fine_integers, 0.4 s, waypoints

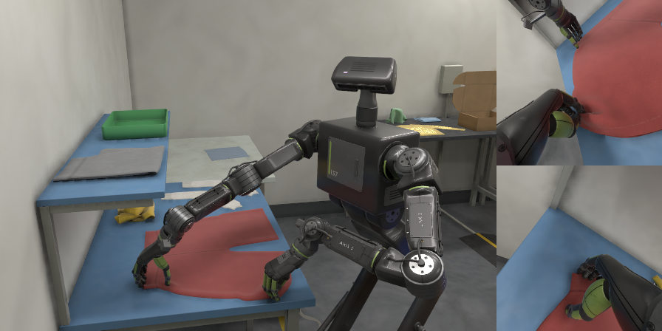R 695 -149 838, -7 4 -100, 81 -59 -8, 64, tips 15 7 124, 21 89 125, 4 84 124, -13 87 122, -28 89 109. L 406 83 836, 0 0 -100, -93 36 -1, 0, tips 14 -58 116, 26 -59 125, 3 -54 123, -12 -53 122, -28 -55 109. Base. Camera 1010 967 1574, -48 -82 -31, -86 51 -1
69471,-14874,83782,-27411,-13986,626,6415,1479,726,12439,2083,8927,12544,419,8354,12427,-1262,8659,12177,-2756,8895,10873,40617,8331,83584,-17748,25910,-104,0,1392,-5817,11642,2627,-5903,12530,324,-5441,12311,-1217,-5331,12166,-2802,-5514,10940,0,0,0

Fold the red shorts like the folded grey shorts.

69322,-14792,83134,-27758,-14153,287,6716,1460,665,12438,2084,8616,12544,452,9213,12677,-1258,8745,12177,-2756,8923,10942,40678,8289,83454,-17752,25920,-57,0,2032,-7763,10252,1926,-3559,11442,446,-4723,11957,-1218,-5323,12167,-2795,-5509,10941,9,35,7
